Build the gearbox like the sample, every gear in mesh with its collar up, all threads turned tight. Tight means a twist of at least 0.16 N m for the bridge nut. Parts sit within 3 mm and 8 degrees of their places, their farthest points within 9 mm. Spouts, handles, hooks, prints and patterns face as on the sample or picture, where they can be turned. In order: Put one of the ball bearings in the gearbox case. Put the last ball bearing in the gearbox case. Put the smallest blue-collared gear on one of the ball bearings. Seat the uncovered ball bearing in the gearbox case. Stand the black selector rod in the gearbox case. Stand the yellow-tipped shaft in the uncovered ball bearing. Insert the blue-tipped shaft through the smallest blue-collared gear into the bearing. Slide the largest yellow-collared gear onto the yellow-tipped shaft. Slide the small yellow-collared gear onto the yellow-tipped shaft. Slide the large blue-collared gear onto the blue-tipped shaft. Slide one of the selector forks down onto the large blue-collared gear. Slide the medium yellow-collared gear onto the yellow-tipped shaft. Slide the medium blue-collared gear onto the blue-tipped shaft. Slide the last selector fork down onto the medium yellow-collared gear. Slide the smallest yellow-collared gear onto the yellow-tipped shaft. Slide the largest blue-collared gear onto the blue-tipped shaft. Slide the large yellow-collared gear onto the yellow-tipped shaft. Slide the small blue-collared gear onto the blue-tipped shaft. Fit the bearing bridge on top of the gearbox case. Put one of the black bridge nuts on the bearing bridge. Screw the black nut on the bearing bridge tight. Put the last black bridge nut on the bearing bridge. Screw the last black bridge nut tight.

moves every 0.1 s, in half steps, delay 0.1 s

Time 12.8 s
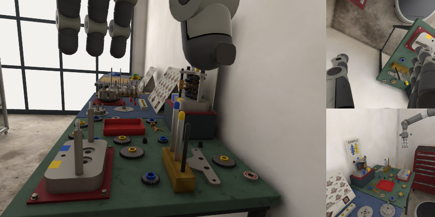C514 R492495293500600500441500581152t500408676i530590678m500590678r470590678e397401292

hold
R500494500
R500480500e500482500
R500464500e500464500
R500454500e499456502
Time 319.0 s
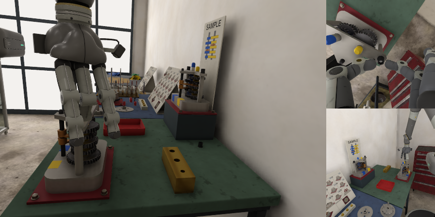C514 R460532342501600499562499422018t500479658i530610669m500520661r470610668e419380379

R500500500500418500500t500502500i500511491r500512491
R500500500500402500500i500509493r500509493
R500500500500398500500
R500500500500398500500
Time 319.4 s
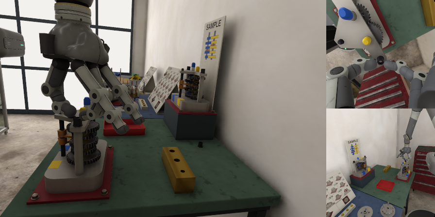C514 R460532342501600499596498473014t500480658i530623659m500518660r470624658e416379374

R500500500502400500500i500501499
R500500500502400500500
R500500500500400500500t500504500m500496500
R500500500500400500500t500505500m500495500
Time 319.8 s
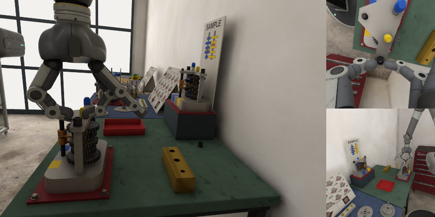C514 R460532342501600501587499549013t500480658i530624657m500517660r470624657e413379366

R500502500500408500500m500495500
R500502500500444500500t500499500m500495500
R500500502500490500500t500506496i500497502m500490494r500498501
R500500502500546500500t500512491i500493506m500480486r500495504e508500519
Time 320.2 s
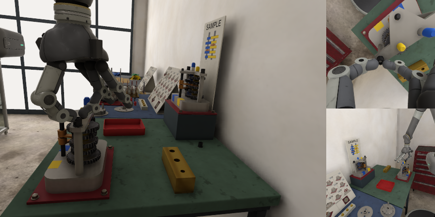C514 R460532342501600501549499587007t500483659i530624657m500514661r470624657e411379361

R498500500500590500500t500519487i500493506m500473479r500492506
R500500500500606500500i500492506r500492506
R500500498500610500500t500520487i500492506m500470479r500492506
R500500498500610500500i500492506r500492505
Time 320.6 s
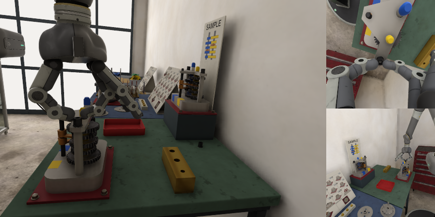C514 R460532343501600500592499538008t500483659i530616664m500514661r470616664e413379366

R500500500500602498500i500492505r500492505
R500500500500562498500i500492505r500492505
R500502500500520500500i500492505m500470478r500492505
Ri500492505r500492505
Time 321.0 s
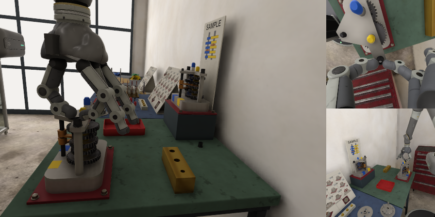C514 R460532342502600500598498480008t500483659i530606670m500514661r470607670e415379372

Ri500492504r500492504
Rt500515490i500497502m500476484
R500500500t500505497i500502499m500491496r500501499
Rt500499500i500505497m500501500r500505497
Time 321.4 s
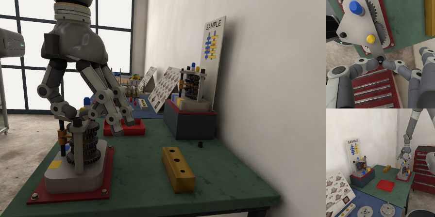C514 R460532342502600500598498480008t500483659i530599675m500514661r470598674e415379372

Rt500498500m500502500r500506497
Rt500496500m500504500
Rt500495500i500504498m500506500r500504498
Rt500496499i500512492m500504499r500511494
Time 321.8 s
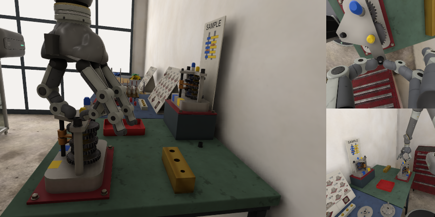C514 R460532342502600500598498480012t500481659i530603672m500517662r470604671e415379372

Rt500499499i500515490m500502499r500515490
Ri500515489m500500499r500514490
Ri500511492r500510492
R500498500i500507494
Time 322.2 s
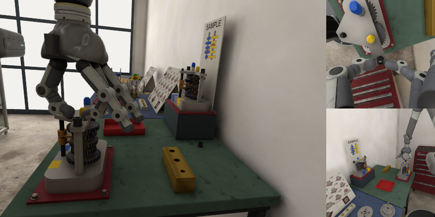C514 R460532342502600500598498480017t500479658i530619662m500519661r470619662e415379372

R500496500m500499500r500504497
Rr500502498
R500498500
R500496500t500498500m500502500
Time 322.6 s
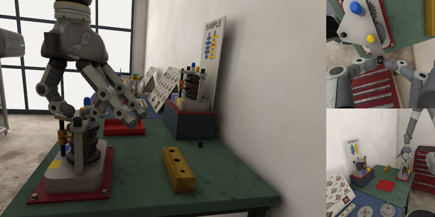C514 R460531342502600500598498480016t500479658i530624657m500519660r470624658e415379373

R500484500500502500500r500503497
R502470502500504500500r500505496
R515466512500512500500
R529472526500522500500r500503497
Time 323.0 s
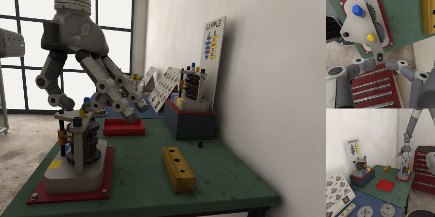C514 R461527343502600500597498477020t500477658i530624657m500520660r470623658e412377374

R547494540500538500500
R562518552500552500500
R573532560500560502500
R578538565500564500500
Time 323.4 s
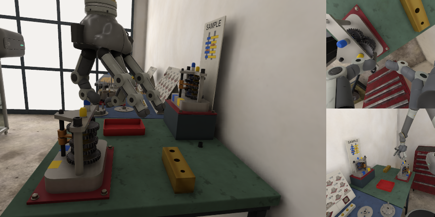C514 R472527352501600499585498447020t500477658i530624657m500521660r470625657e417378381

R578540567500566498500
R576538566500566498500
R576538564500566498500
R576538564500566498500
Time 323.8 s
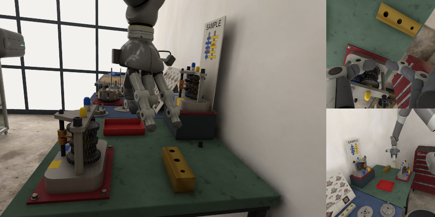C514 R490536367500600498548499412020t500477658i530624657m500521660r470625657e431389394

R576538564500564498500
R578538565500564498500
R578538565500564498500
R576538564500564498500
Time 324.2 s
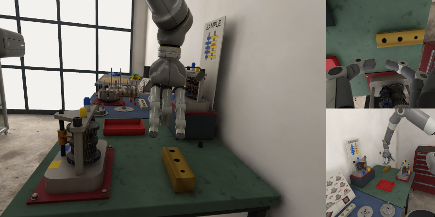C514 R507544381499600498499498400020t500477658i530624657m500521660r470625657e442404409

R576540564500566498500
R578540565498566498500
R578538565500566498500
R576538564500564498500
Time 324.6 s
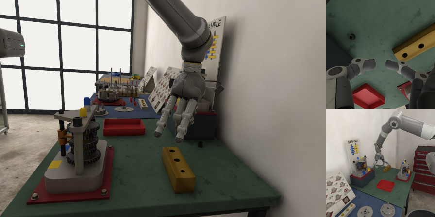C514 R524553396498600498450498414020t500477658i530624657m500521660r470625657e449423422

R571538558500560498500
R564536553500552498500
R542532534500536498500
R522524515501520496500
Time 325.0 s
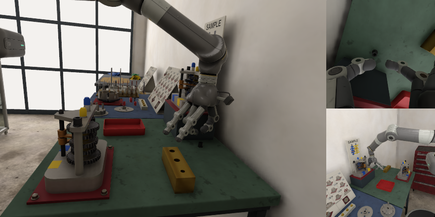C514 R539561409497600498418497443020t500477658i530624657m500521660r470625657e454445426

R510512503
hold
hold
hold
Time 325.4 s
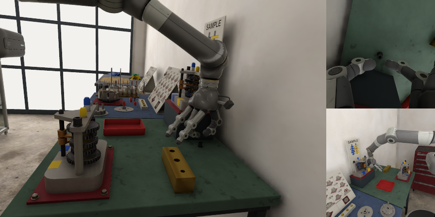C514 R541564410499600499415498447020t500477658i530624657m500521660r470625657e455450426

hold
hold
R502512500
R502526500
R500534498
